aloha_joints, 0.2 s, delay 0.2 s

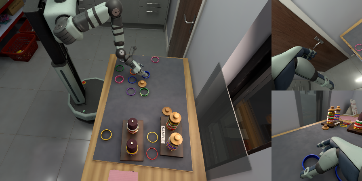R joints 115 -6 2 120 51 40 128, 510 -321 62, 73 8 -68, 12 -99 1, 56, tips 13 -8 103, 13 84 105, 5 36 62, -9 34 55. L joints 154 2 64 78 72 -31 -16, 499 10 432, 0 0 -100, -100 0 0, 81, tips 13 10 103, 18 -89 104, 3 -89 105, -11 -90 102. Torso joints 763. Base. Camera 312 -1023 893, 11 55 -83, 98 -18 1
[2.680, 0.040, 1.123, 1.357, 1.253, -0.539, -0.273, 1.00, 0.013, 0.010, 0.103, 0.018, -0.089, 0.104, 0.003, -0.089, 0.105, -0.011, -0.090, 0.102, 2.002, -0.101, 0.034, 2.094, 0.887, 0.700, 2.226, 0.69, 0.013, -0.008, 0.103, 0.013, 0.084, 0.105, 0.005, 0.036, 0.062, -0.009, 0.034, 0.055, 0.763, 0.000, 0.000, 0.000]

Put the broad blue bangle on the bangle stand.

[2.680, 0.042, 1.123, 1.359, 1.253, -0.538, -0.272, 1.00, 0.013, 0.010, 0.103, 0.018, -0.089, 0.104, 0.003, -0.089, 0.105, -0.011, -0.090, 0.102, 1.950, -0.106, 0.033, 2.060, 0.899, 0.714, 2.240, 0.70, 0.013, -0.008, 0.104, 0.013, 0.086, 0.105, 0.005, 0.036, 0.062, -0.009, 0.034, 0.055, 0.763, 0.000, 0.000, 0.000]
